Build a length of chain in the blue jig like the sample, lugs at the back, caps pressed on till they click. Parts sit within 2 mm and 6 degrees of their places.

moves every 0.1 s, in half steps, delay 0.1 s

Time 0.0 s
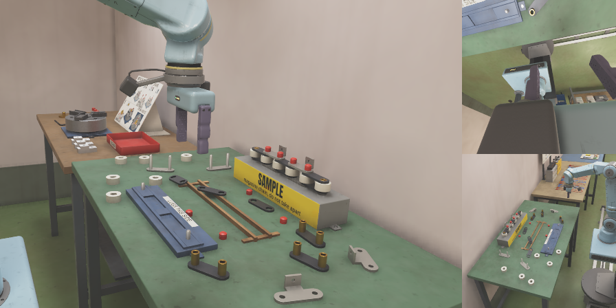C516 R478548430500600499550500414072e402474413

hold
R499494502
R498484503
R493480519500498500500
R488484544500496500460
R481498568500492500460
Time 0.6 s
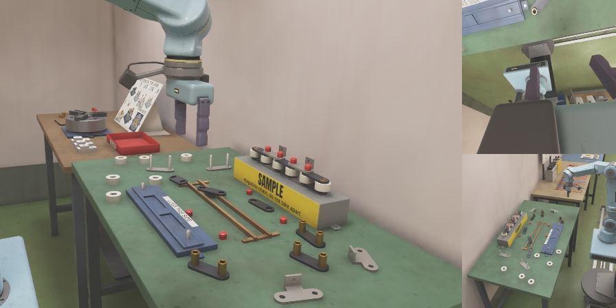C516 R477545433500600500551500414070e401473413

R474512587501488498460
R473522598502484497471
R473526598501482498500
R472528599503480499500
R472530599504478498500
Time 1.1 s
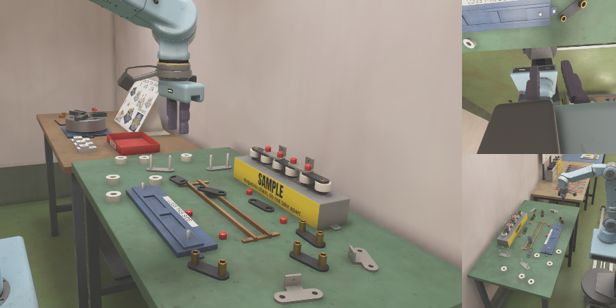C516 R470550457501600500563500422032e402474417

R471530597504480498500
R471528597504480498500
R472528599504480498500
R471530597501480498500
R472530599501478498500
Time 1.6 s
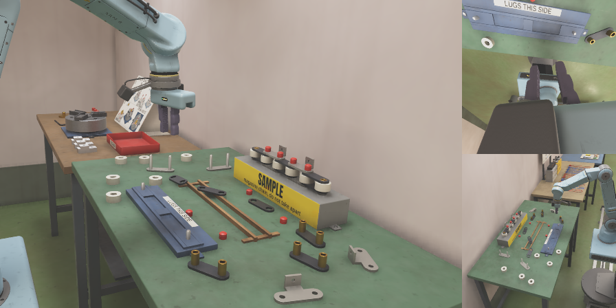C516 R462558484503600503577500436024e407476426

R472530599504478498500
R472530599505480499500
R472530599503480499500
R474528596503480499500
R470528598504480498500
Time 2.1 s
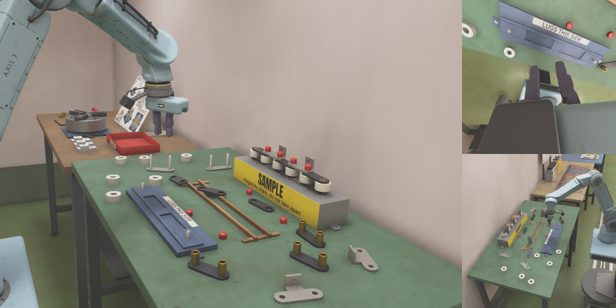C516 R455566512503600506588500453024e414483442

R471528597504480498500
R473530598503480499500
R474530596504480500500
R473528598505480499500
R471528597505480499500
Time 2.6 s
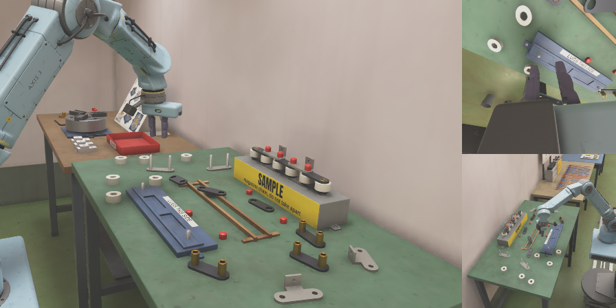C516 R447574539503600509596500471024e419494460

R473530598503480499500
R473530598503480499500
R472530599504480500500
R473530598504480500500
R477534591503484499500
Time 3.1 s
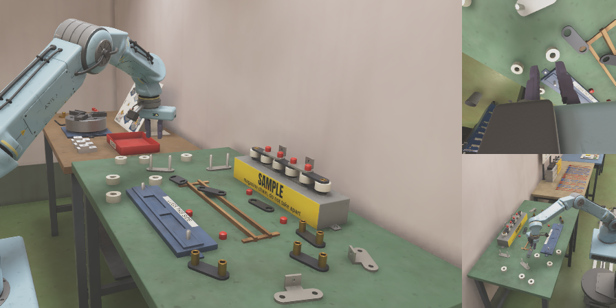C516 R439583566501599512599500490024e419512480

R478538577503488499500
R483538560503492499500
R492534537
R496526519
R499514506
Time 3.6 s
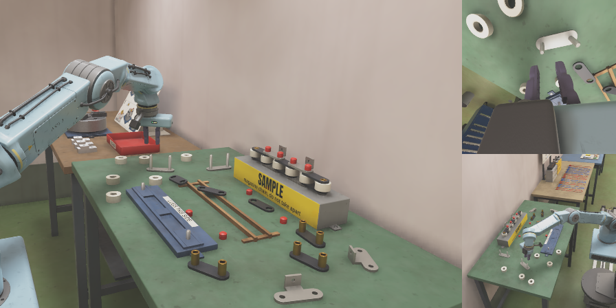C516 R434592582500599513600500498024e416534496

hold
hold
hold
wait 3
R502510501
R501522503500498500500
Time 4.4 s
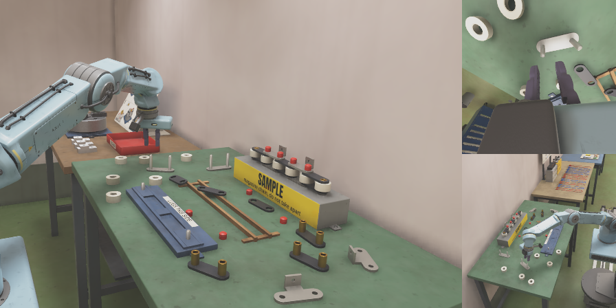C516 R434593583500599514600500498024e416535496

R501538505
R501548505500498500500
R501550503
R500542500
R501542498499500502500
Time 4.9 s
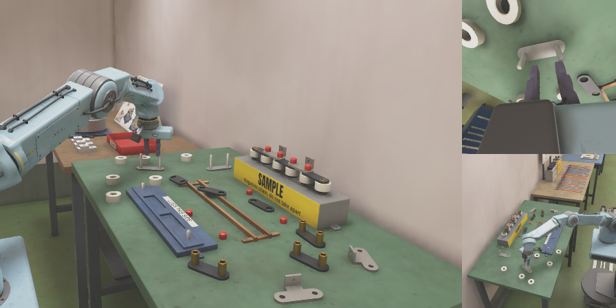C516 R434602584501599514600500500024e416539498

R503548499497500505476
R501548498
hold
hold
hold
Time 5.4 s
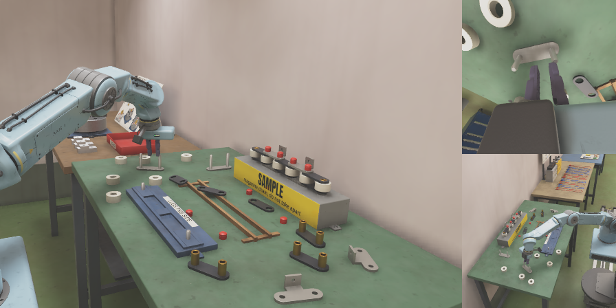C516 R437602584504598517600496499008e417538497

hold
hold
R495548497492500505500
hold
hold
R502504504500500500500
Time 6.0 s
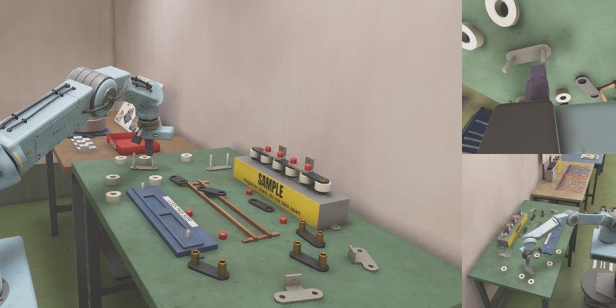C516 R435602584502598518600498500000e417538497

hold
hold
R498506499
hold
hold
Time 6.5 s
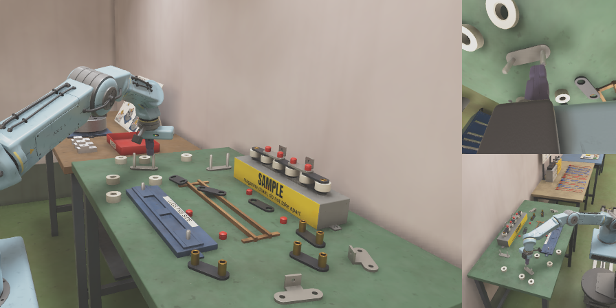C516 R436602585502598518600498500000e417538497

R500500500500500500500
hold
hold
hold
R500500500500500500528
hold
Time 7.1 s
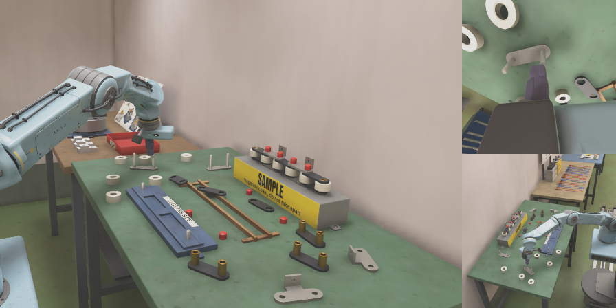C516 R436602585502598518600498500000e417538497

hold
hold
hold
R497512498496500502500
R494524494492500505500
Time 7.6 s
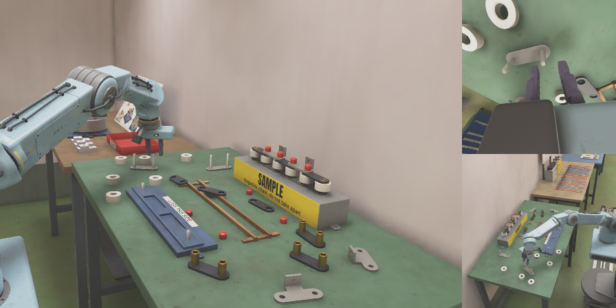C516 R436602585502598518600498500028e417538497

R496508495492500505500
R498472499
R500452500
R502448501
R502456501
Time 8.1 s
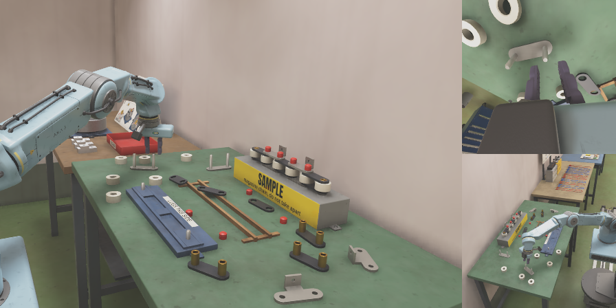C516 R435599584499599514600501500028e416539498

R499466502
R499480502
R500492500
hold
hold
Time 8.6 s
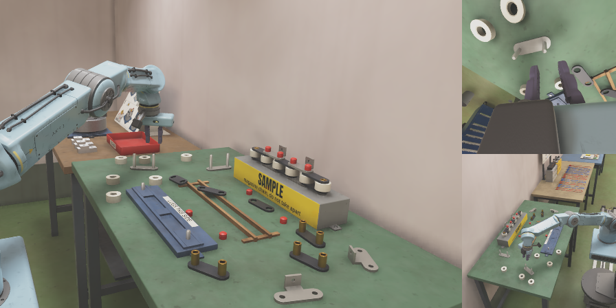C516 R435591584499599514600501500028e415539498

hold
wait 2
R500490500
R497482501
R485484503
R469494505501498498496
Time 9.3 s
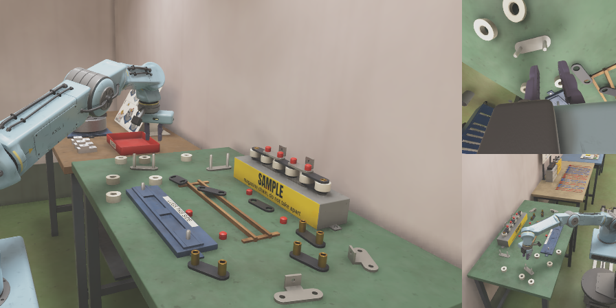C516 R434589584499599514600501500028e415539498

R452512507
R445530507498498499500
R452542507
R465542505500498500500
R483532502
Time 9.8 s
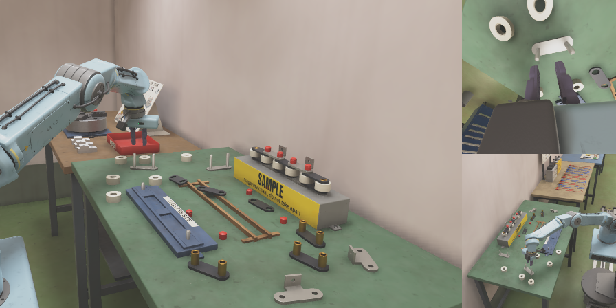C516 R422595586500599513600500501024e409536499

R493522500
R497512501
hold
hold
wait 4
R500510500500498500500
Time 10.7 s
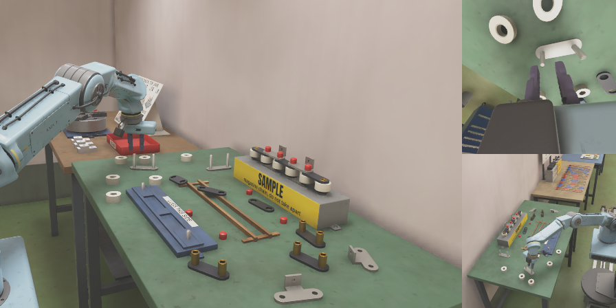C516 R420599586500599514600500502024e409537499

R501522498
R501532498
R500536500
R500538500
R502524501
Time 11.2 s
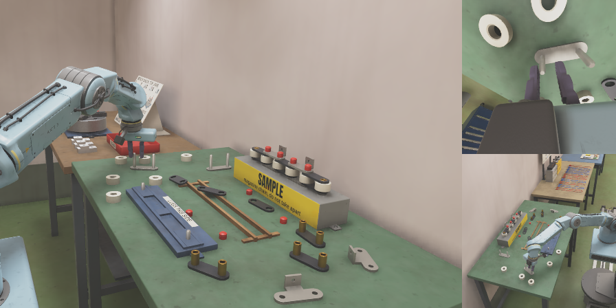C516 R420607586500599514600500503024e409538499

hold
R502502501
R502500501500500500476
R500500500
hold
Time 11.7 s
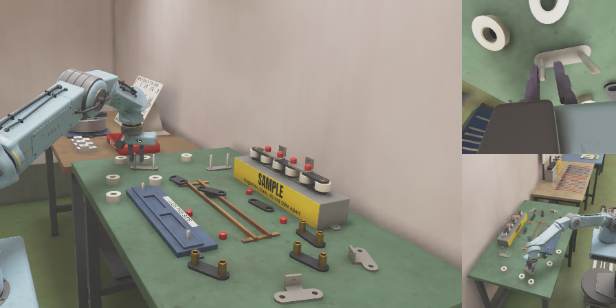C516 R421608586500599514600500503018e410540500

hold
hold
hold
hold
hold
R500488500
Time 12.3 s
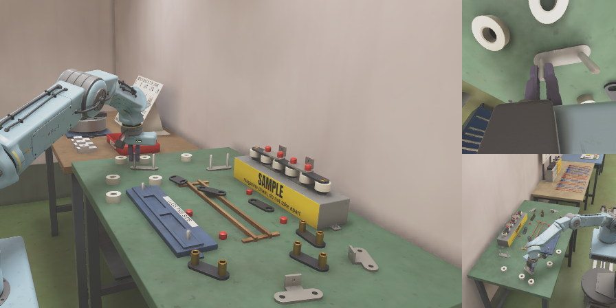C516 R421608586500599514600500503009e410540500

R501476494
R510464476500508500500
R517462455500518500500
R526466436500526500500
R527474426500532500500
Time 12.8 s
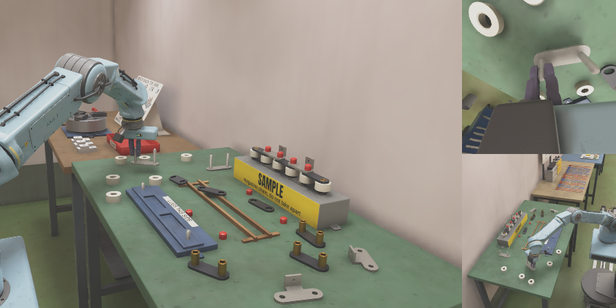C516 R423601579501599514600500494009e411530495

R532482419498536499500
R529486419498536499500
R529488419500536500500
R529488419500536500500
R532488419498536499500
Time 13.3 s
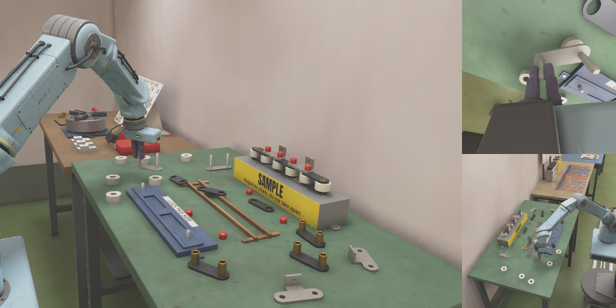C516 R431597557505599514592500461009e413510481

R532490419498536499500
R532490419497536501500
R531490420499536502500
R532490419500536500500
R529492419498536499500
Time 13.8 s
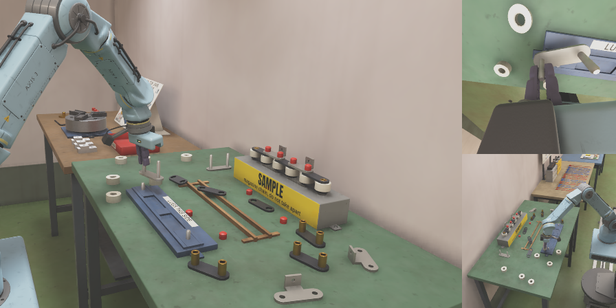C516 R440594535509599511573501431009e412497468

R527496423498534499500
R527502426498532499500
R525512438500524500500
R518520453500514500500
R509524473497508501500
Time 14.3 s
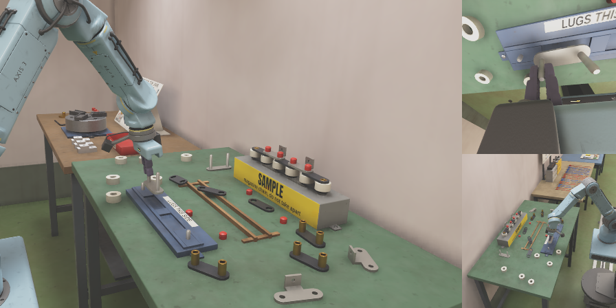C516 R447595516512599508551501414009e411490459

R502520492
R500512500
hold
hold
hold
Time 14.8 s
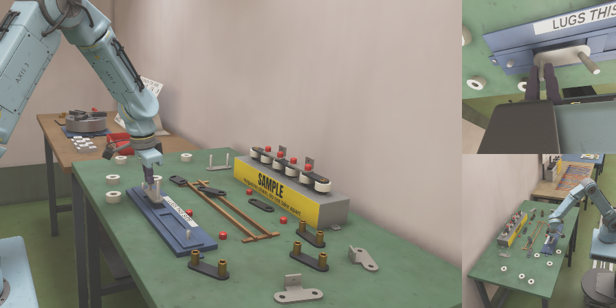C516 R448599514512599506549500413009e412491460

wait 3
R500500500
R502504501
R502508501
R502510501
R503510499
R503510499
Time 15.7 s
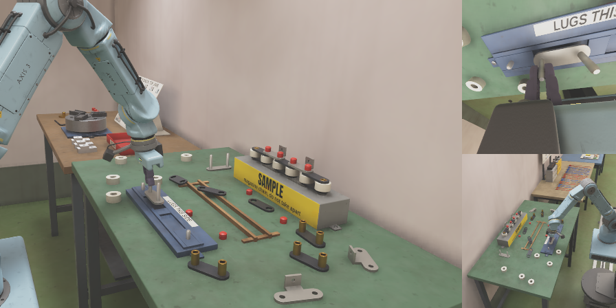C516 R448601514512599506549500413009e412492461

R500510500
R500510500
R500510500
R500508500
R502508501
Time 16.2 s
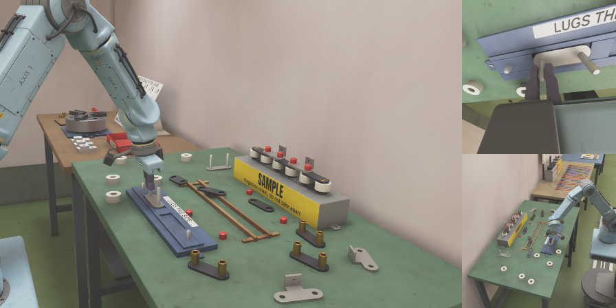C516 R448604514512599506549500413009e413493462

hold
R502502501501500498500
hold
hold
R500500500
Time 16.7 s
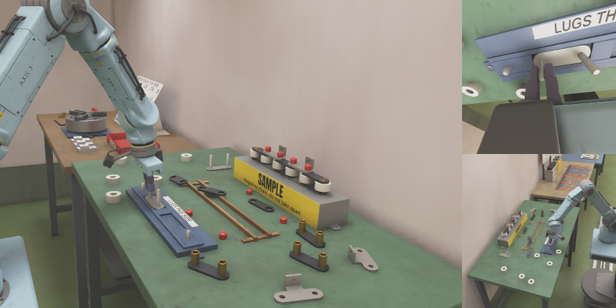C516 R448604514512599506549499413009e413493463

R500500500500500500500
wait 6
R500500500500500500514
R500500500500500500509
hold
hold
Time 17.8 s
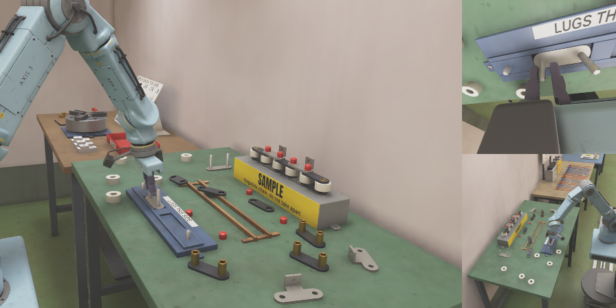C516 R448604514513599506549499413018e413493463

hold
R499500502
R499498506
R500492504
R499482502
R500468500
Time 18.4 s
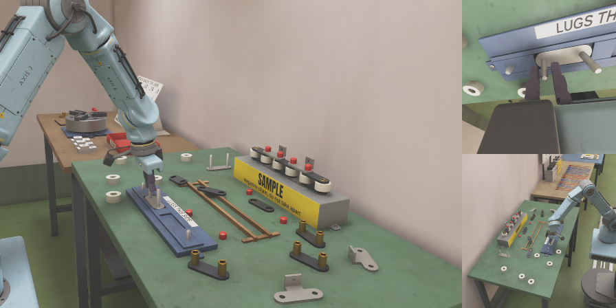C516 R448603514512599506549499413018e413493463

R500458500
R500456500
R500462500
R500472500
R500482500
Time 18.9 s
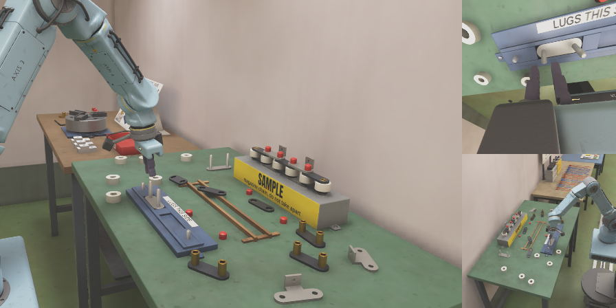C516 R448593515513599506549499413018e410489458

R500492500
hold
hold
B500501500
B500509500
B500519500
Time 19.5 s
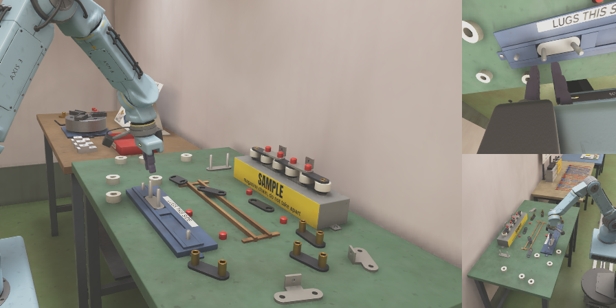C516 R448591515512599506549499413018e410488456

B501523500
B501515500
hold
hold
hold
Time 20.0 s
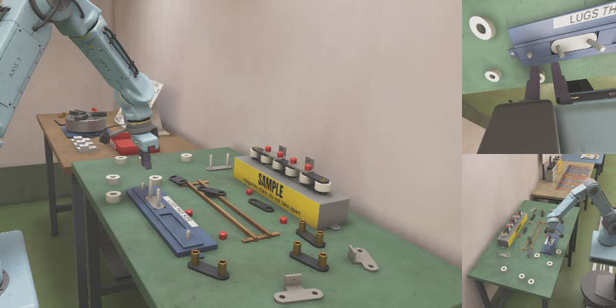C516 R444591521513599506549499413018e406488463

hold
hold
R502490501
R503478506499502502500
R510476518498510503500
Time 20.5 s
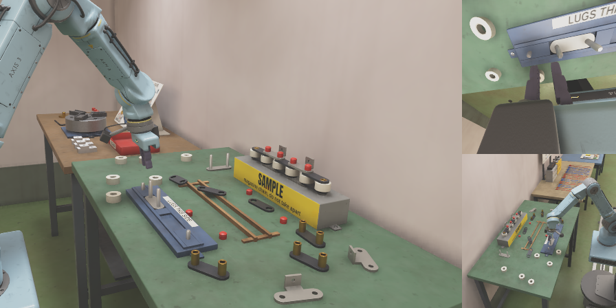C516 R445590521512599506549499413018e406488463

R518482529497520505506
R520490533497528510500
R518494532496532511500
R518498532497534512500
R518500532498532511500
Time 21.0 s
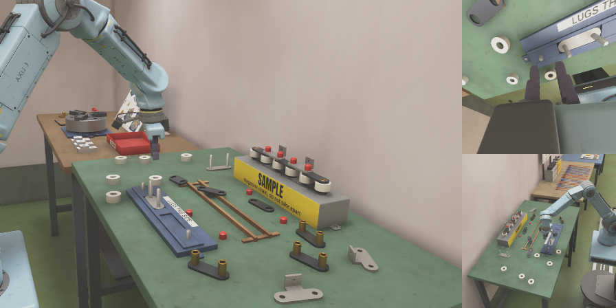C516 R449586529506600501527499404024e408492468

R519500530498534511500
R518502532499534513500
R517504531499534513500
R518504532500534512500
R517504533502534513500
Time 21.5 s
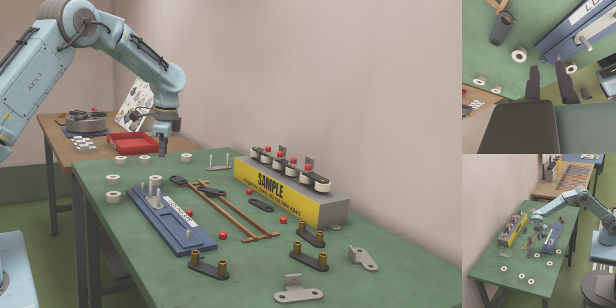C516 R454586538494600499495499400024e414500476

R518504532502532513500
R518504532503532511500
R519504534505534512500
R519502534505534512500
R520502533506534510500
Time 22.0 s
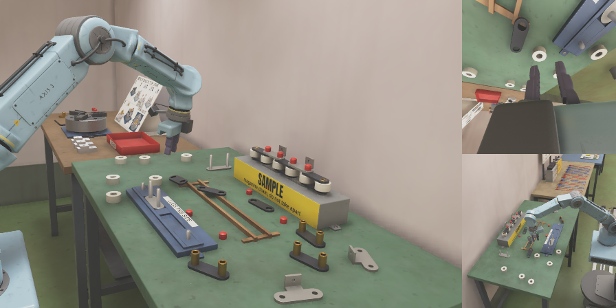C516 R459587547484599505464499407024e420509482

R517504533506534510500
R519504534507536511500
R519504534508534510500
R519502534508534510500
R519502534509534508500
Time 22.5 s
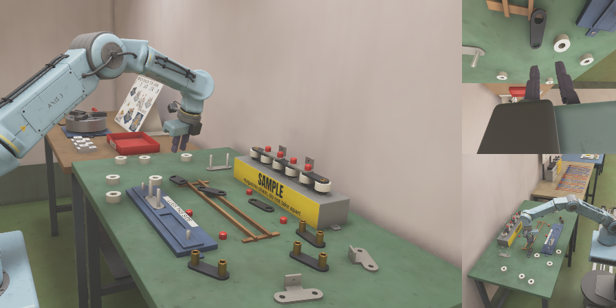C516 R464588556478596518436499424024e425517486

R522504534509534508500
R522502534509532508500
R520504533509532508500
R521504535512534507500
R521502535513534505500
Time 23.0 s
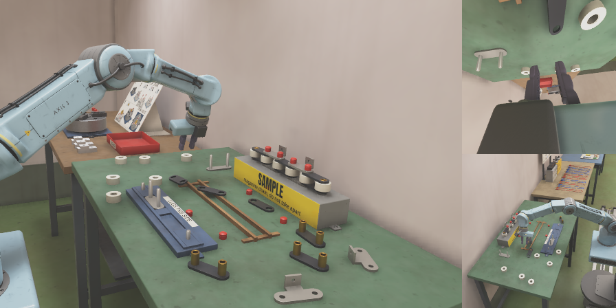C516 R470589566479592532415499448024e428523488

R524502535511536504500
R522502534511534504500
R522504534512534503500
R522504534512534503500
R522504534512534503500
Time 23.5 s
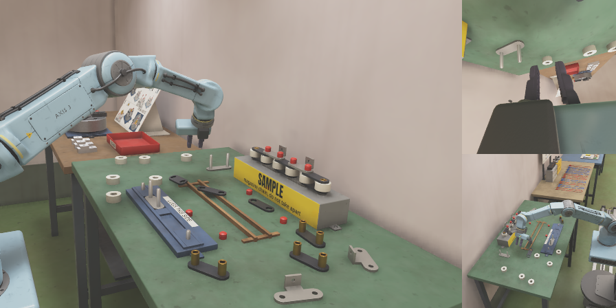C516 R476590575489587548402500479024e429527490

R522504534512532500500
R524506535513534498500
R525506533513534498500
R523508532513534498500
R523512532513532498500
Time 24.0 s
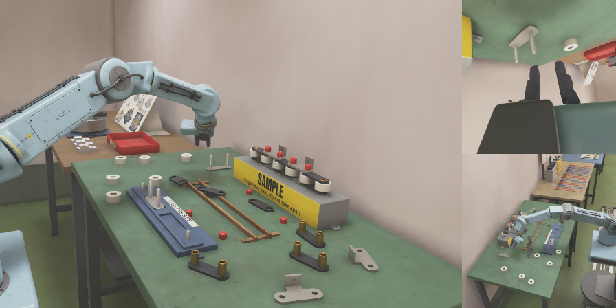C516 R482591585506581558401500510024e427531494

R521516531508526498500
R520520528506520497500
R514522520505512499500
R507520509
R503510502501502498500
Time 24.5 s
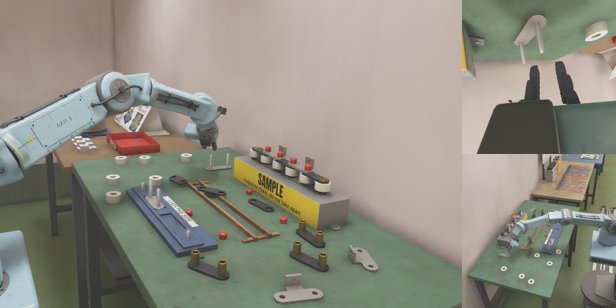C516 R487596591518577562404499529024e426540498

hold
hold
hold
hold
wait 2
R497512501
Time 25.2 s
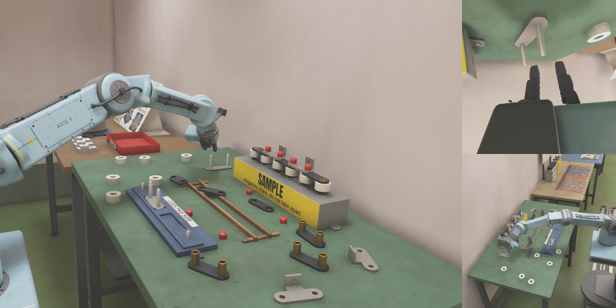C516 R487597592519576562405500530024e426541499

R495524501499500502500
R496538502
R500542500
R500536500
R497526501
